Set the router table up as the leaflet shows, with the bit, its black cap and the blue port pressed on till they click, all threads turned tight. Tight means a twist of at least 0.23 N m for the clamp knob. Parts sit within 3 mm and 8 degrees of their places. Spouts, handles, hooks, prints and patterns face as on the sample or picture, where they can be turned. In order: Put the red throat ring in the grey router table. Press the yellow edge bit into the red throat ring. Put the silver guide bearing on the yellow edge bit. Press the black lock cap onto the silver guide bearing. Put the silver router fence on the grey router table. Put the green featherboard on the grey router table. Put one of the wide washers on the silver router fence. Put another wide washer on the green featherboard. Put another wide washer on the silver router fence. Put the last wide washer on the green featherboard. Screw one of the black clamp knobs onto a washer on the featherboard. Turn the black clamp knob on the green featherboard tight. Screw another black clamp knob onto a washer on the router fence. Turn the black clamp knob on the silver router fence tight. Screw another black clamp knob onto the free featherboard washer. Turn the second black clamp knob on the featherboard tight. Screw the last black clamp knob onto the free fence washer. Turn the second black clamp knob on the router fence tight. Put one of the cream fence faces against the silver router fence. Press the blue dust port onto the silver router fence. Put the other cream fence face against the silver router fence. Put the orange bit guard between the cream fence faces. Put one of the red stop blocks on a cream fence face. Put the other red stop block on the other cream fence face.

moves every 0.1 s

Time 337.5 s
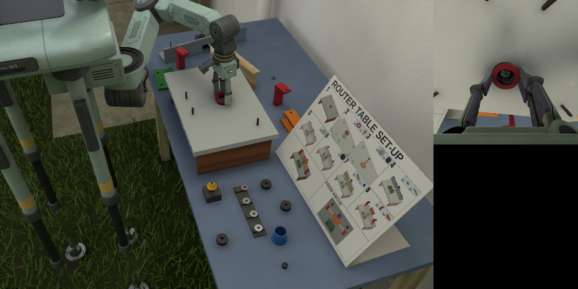C545 R506722533500600500458500591052e443677596

R500504500
R500504500
R500503500
hold
R500500500
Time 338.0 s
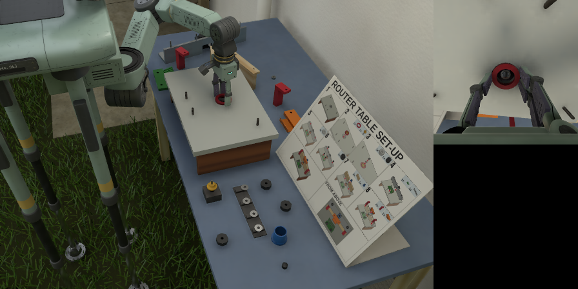C545 R506723533500600500458500591052e443677596

hold
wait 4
R500500500500500500512
hold
hold
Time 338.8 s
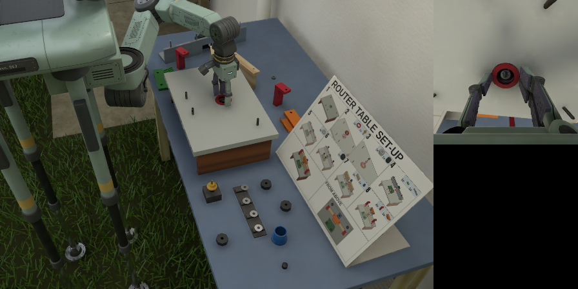C545 R506723533500600500458500591058e443677596

hold
hold
hold
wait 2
R499494499
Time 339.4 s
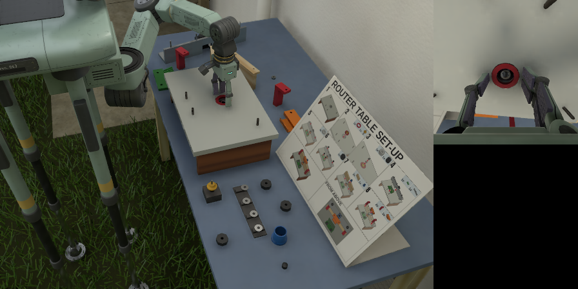C545 R506723533500600500458500591064e443677596

R499488496500500501466
R498485485
R497485472
R495491458500500500500
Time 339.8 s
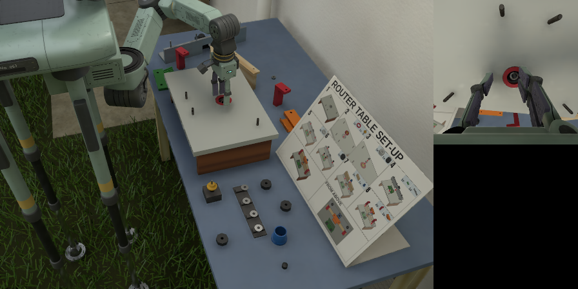C545 R505718527499600500458500591050e447672594

R495498450
R494501444e540475479
R494502443e547485477
R493502442e554494473
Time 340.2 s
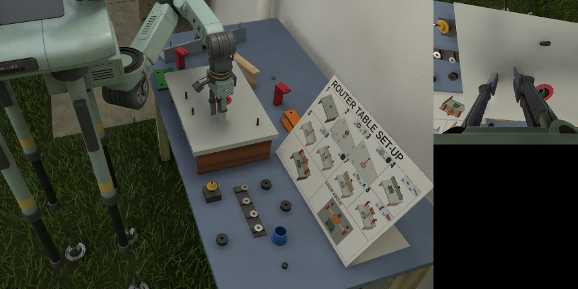C545 R503717504500600501458499591030e465663585

R494502443e557500469
R494502443e558503463
R494502442e559508457
R494503444e552505453
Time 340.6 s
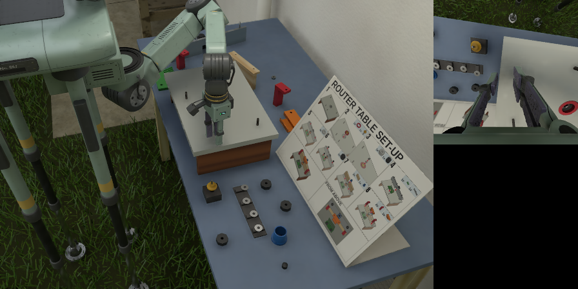C545 R499718477499600501458499591030e490664569

R494503446e546507450
R495506451e537507453
R496510458
R497518472
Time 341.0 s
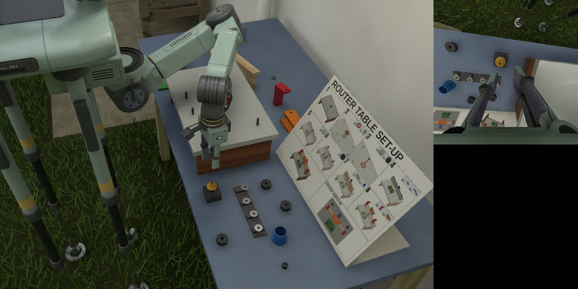C545 R498721459499600501458499591030e506665548

R498524485
R500524493
R501519497
R500511499
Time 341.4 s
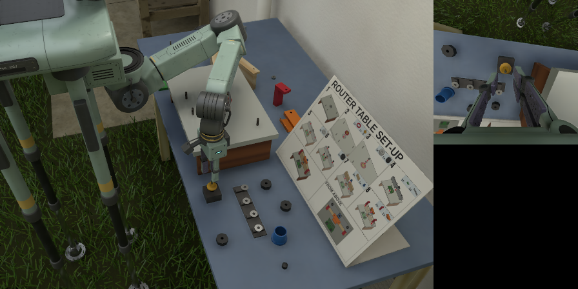C545 R497731454499600500458499591030e509668544

R500506500
R500503500
R500501500
hold
hold
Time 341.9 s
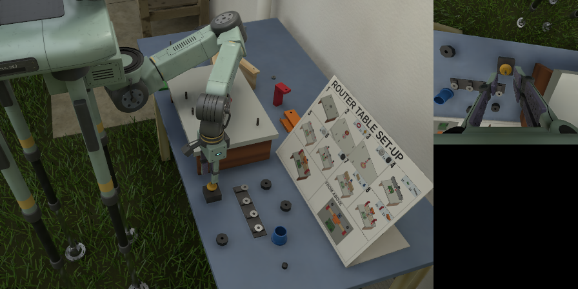C545 R497731454499600500458500591030e509669544

hold
R500505500
R500511500
R500516500
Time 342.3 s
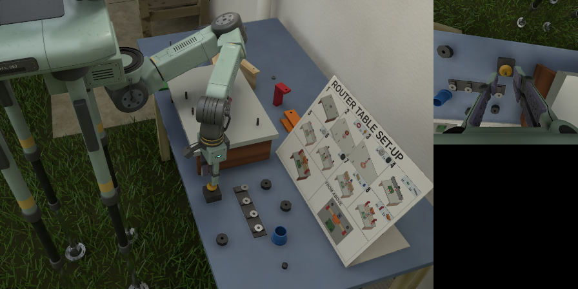C545 R497735454499600500458500591030e510669544

R501517500
R501515500499500499500
R500511500
R499507500
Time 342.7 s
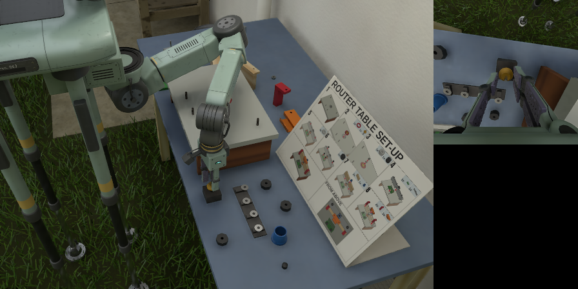C545 R497740454500600499458501591030e511672544

R500504500
hold
hold
R500500500500500500479
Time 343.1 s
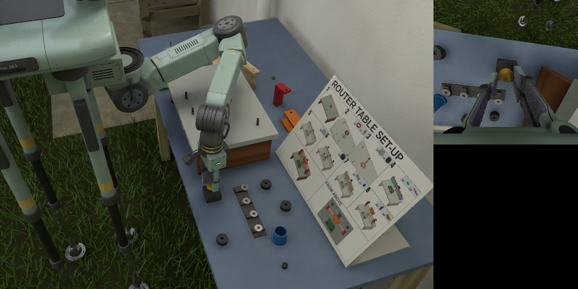C545 R497741454500600499458501591030e511673544

hold
hold
hold
R500500500
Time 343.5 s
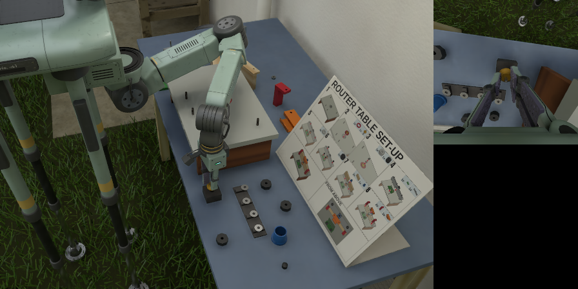C545 R497741454500600499458501591018e511672544

hold
hold
hold
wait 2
R500495500
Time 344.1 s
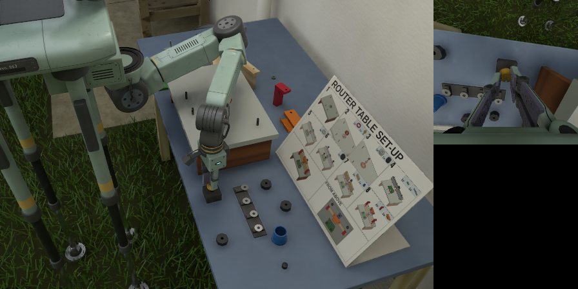C545 R497741454500600499458501591017e511672544

R500487500
R500476501
R500467504
R501457511
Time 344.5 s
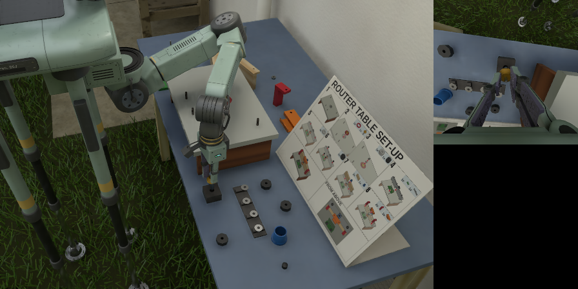C545 R497732455500600499458501591017e509669545

R502453519
R503453528
R504458535
R505468544
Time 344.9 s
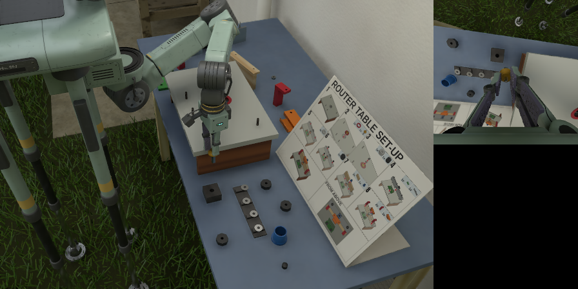C545 R498712466501600499458501591017e501664556

R506480550
R507490555
R507496557e457508543
R506498557e445496541
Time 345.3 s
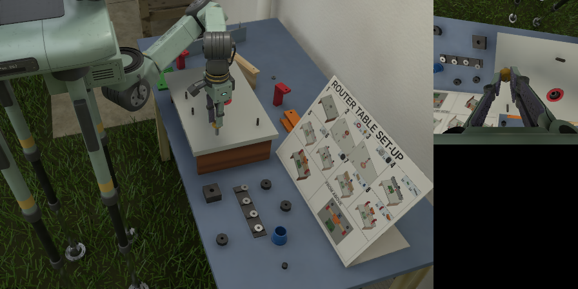C545 R501706488500600498458502591017e486670575

R505498556502500500500e443495536
R506498555e443496530
R507499555e447501525
R505499550e453501518
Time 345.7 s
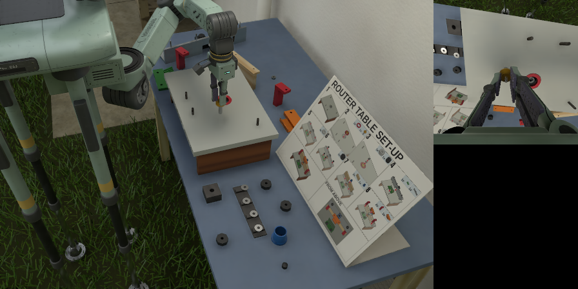C545 R504706511500600499458501591017e462669588

R505499546e457500514
R504500537e463493507
R504502531e470494504
R503505523e481501504
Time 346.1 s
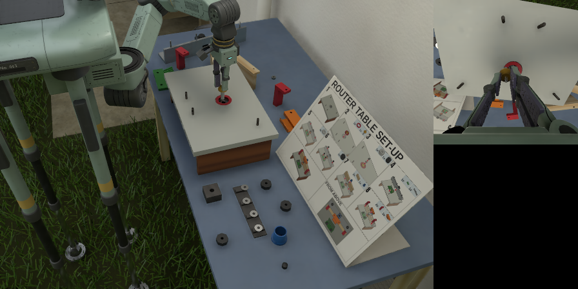C545 R505706527500600500458500591017e446668593

R502507516
R501506509
R500505504
hold
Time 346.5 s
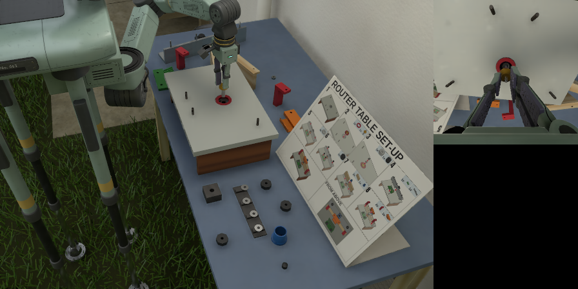C545 R506708533500600500458500591017e443670594

hold
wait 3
R501501500
R501503499
R501505499
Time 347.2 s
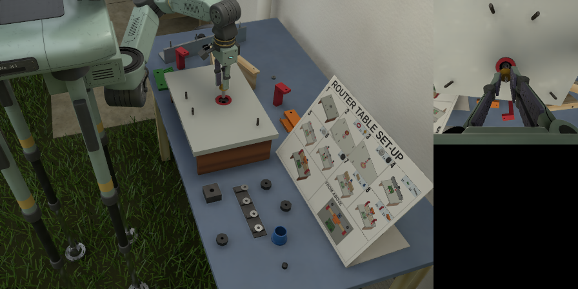C545 R506709533500600500458500591017e443670594

R501505500
R500505500
R500505500
R500506500
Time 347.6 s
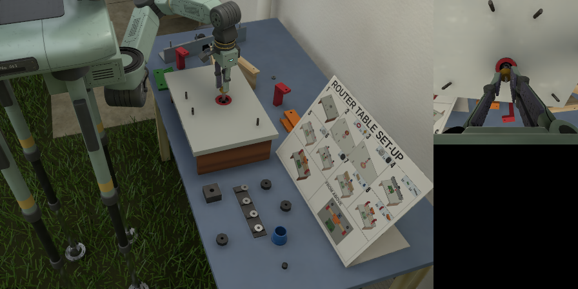C545 R506711533500600500458500591017e444671594

R500506500
R500505500
R500505500
R500505500
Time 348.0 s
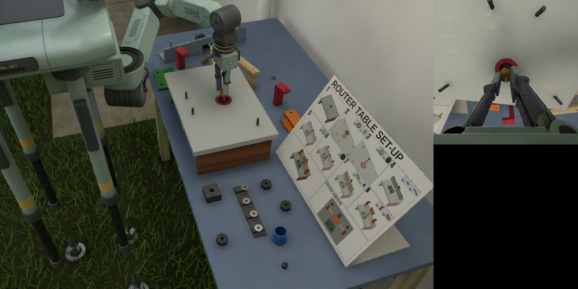C545 R506714533500600500458500591017e444673595

R499505500
R500505500
R500506500
R500506500
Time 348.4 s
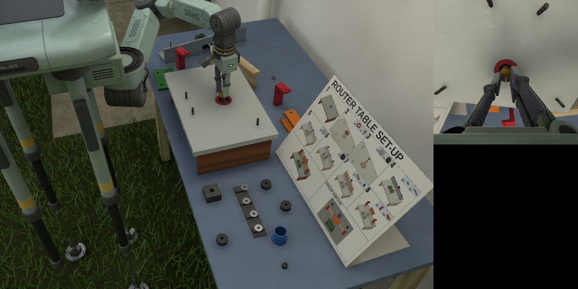C545 R506716533500600500458500591017e443674595

R500505500
R500505500
R500506499
R500506499
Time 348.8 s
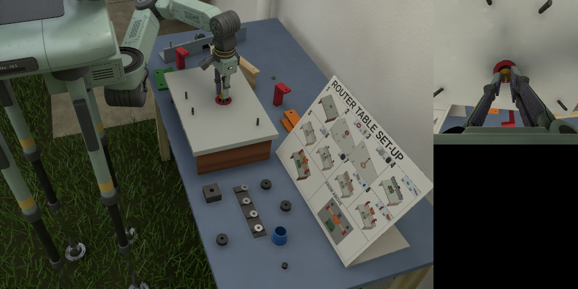C545 R506719533500600500458500591017e443675595

R500506500
R500507500
R500499500500500500500
hold
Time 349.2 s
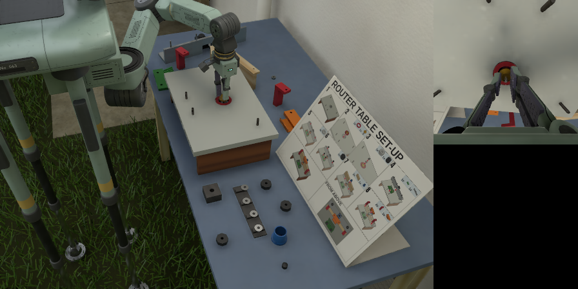C545 R506720533500600500458500591017e443676595

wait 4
R500498500
R500500499499500500500
R500503499
R500506499
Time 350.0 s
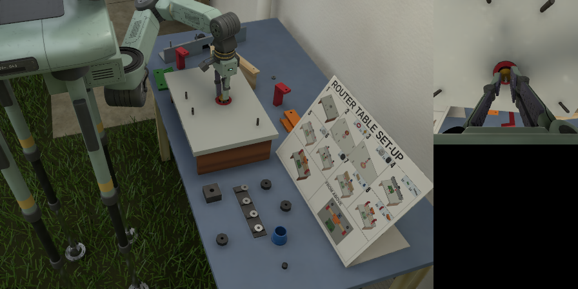C545 R506720533500600500458500591017e443676595

R500509499
R500509500
R500506499
R500507499
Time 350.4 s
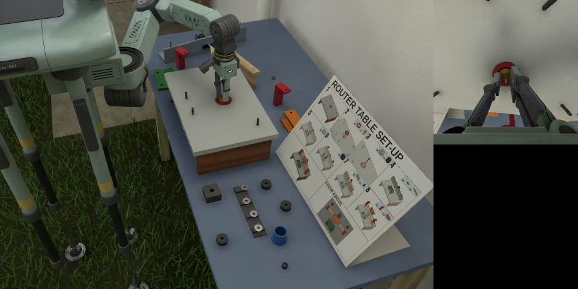C545 R506721533500600500458500591017e443677596

R500508499
R500509499
R500510499
hold
R500511499
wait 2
R501501500
R501502499
R500500499
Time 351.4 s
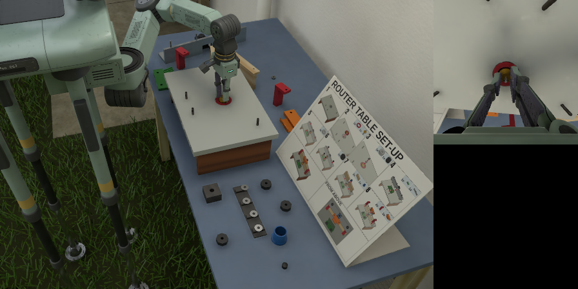C545 R506721533500600500458500591017e444677596

R500498499
hold
hold
R500500500500500500500
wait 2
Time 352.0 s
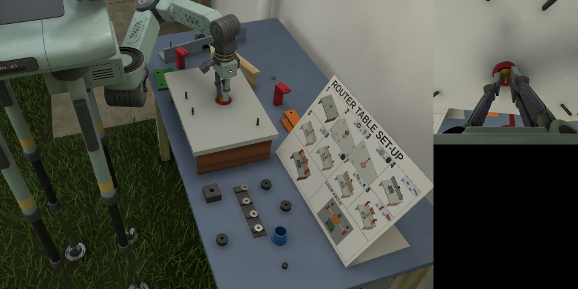C545 R506721533500600500458500591017e444677596

hold
R500500500500500500510
hold
hold
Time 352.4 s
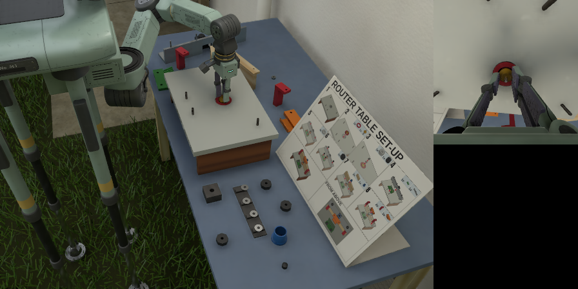C545 R506721533500600500458500591024e444677596

hold
hold
hold
R500494499
R500486500500500500503
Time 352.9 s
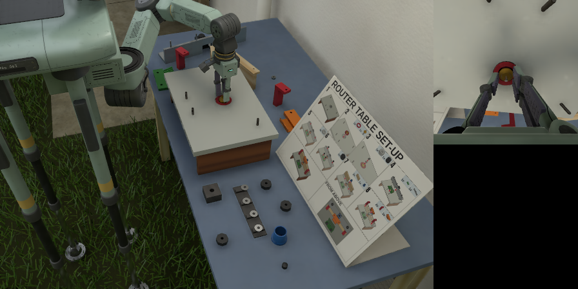C545 R506720533500600500458500591027e444676596

R503478503500499500500
R507475509500498500500e498486496
R516483522500495500500e491480495
R525494535500493500500e492485496
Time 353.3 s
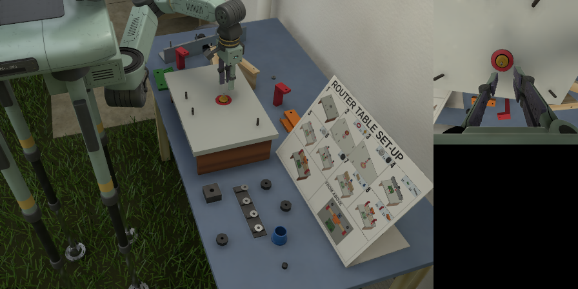C545 R511711539500600500453500588030e442670594

R530503542500492500500e497497500
R532508544500491500500
R532510545500491500500
R531511543500491499500
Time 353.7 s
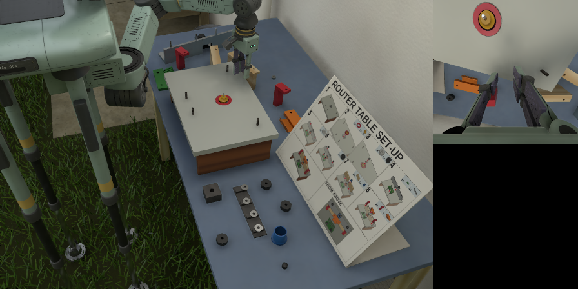C545 R522714555499600499444500583030e443671594

R532511544501491499500
R532512544501491499500
R531513543501491499500
R531515543501491499500
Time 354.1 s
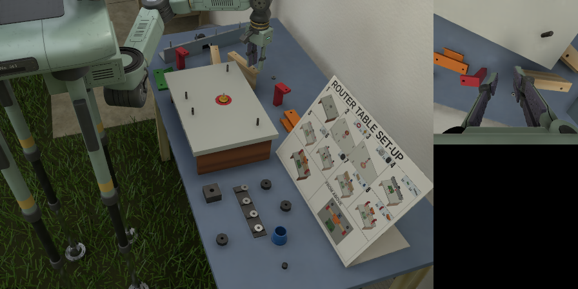C545 R537719576499600499432500573030e449674594

R530517541501491499500
R531520541501491500500
R529523540501492500500
R527525537501493499500
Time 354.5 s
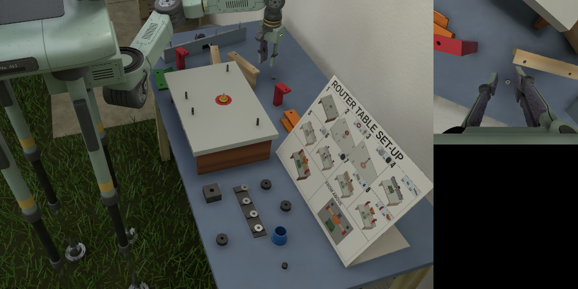C545 R550727594499600499423500564030e460679592

R523526532501493499500
R519528526501494499500
R514528519501496499500
R511526513501498499500
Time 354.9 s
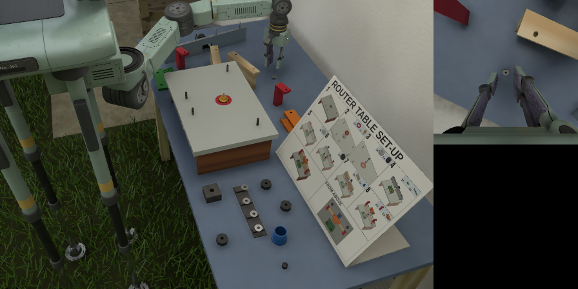C545 R556737603500600499419500559030e467685590

R507521508501499500500
R504516504501499500500
R502511502
R501506501
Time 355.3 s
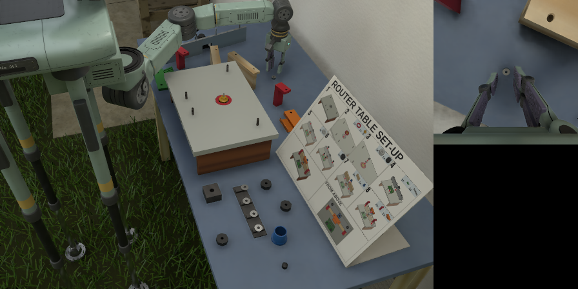C545 R558745606500600500418500557030e470688590

hold
hold
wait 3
R500505501
R500511501
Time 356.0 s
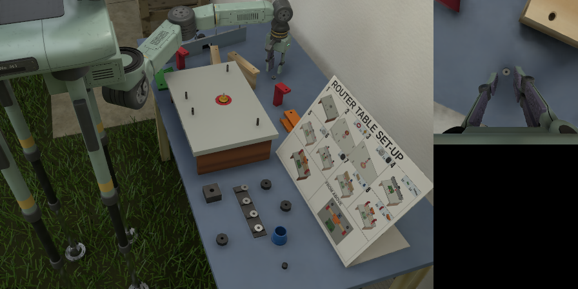C545 R558745606500600500418500558030e470689590

R501516501
R501517501
R500515500
R500511500
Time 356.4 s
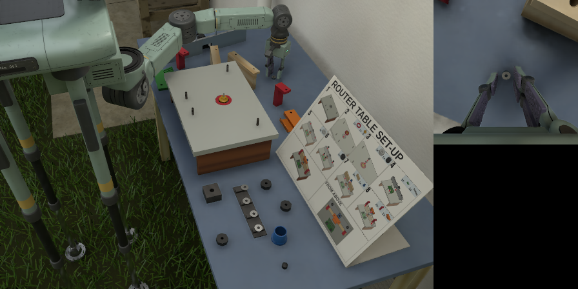C545 R559752606500600500418500558030e470692590

R500507500500500499500
R500504500
hold
hold
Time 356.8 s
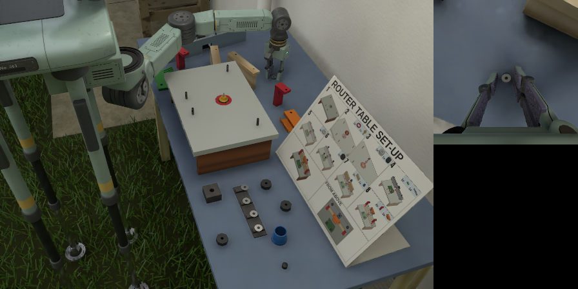C545 R559754606501600500418500558030e469693591

R500500500500500500482
hold
hold
hold
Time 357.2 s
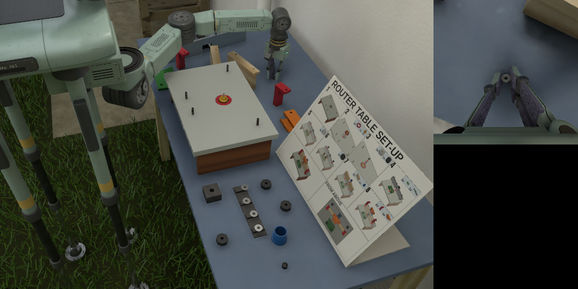C545 R559754606501600500418500558016e469693591

hold
hold
R500500500500500500495
hold
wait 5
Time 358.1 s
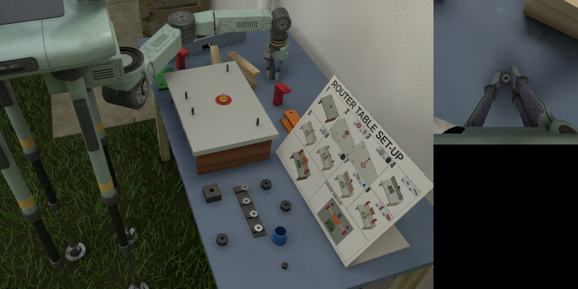C545 R559754606501600500418500558016e469693591

R499495500
R499488499
R498478497
R496470494
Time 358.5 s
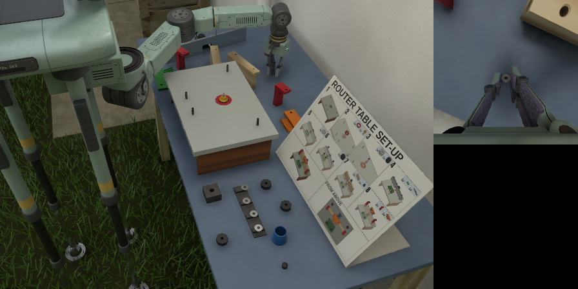C545 R558748605501600500418501558016e468691591

R491463488
R487458482
R482460475
R478465469499500501500
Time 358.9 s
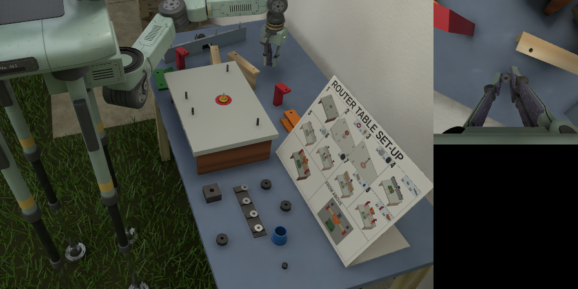C545 R551731596501600501418501558016e462682592

R474473464
R472478461
R471480459
R471483459
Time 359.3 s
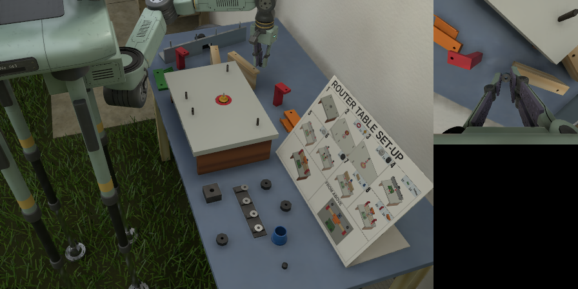C545 R540721580501600501418500557016e452675594

R470485458
R469487457
R470488457
R470489456
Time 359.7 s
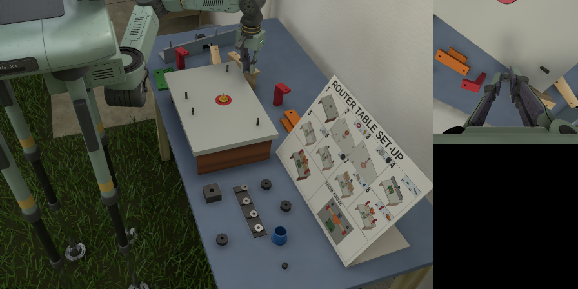C545 R528716564501600501418500557016e444671594

R470490457
R471491460
R473492463
R476493466
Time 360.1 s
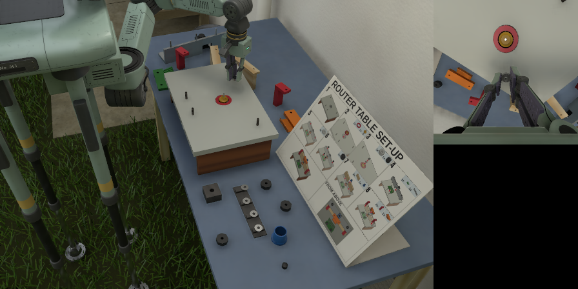C545 R515712545501600501418500557016e440667593

R481495472499500501500e497490496
R484498476
R488502482
R492505488
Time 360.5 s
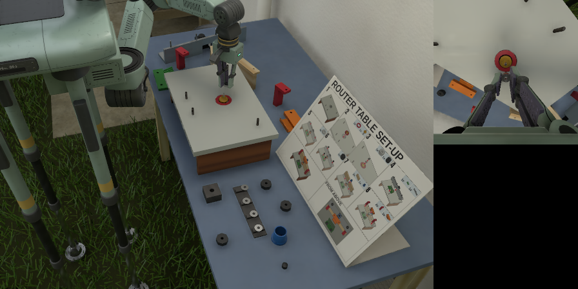C545 R508711536500600500418500557016e438663592

R496505494
R498504497
hold
hold
R500500500
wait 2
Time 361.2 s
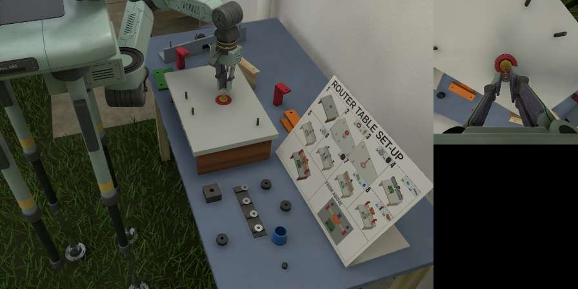C545 R508713535500600500418500557016e438664592

R498501497
R497502494
R497504494
R498505496
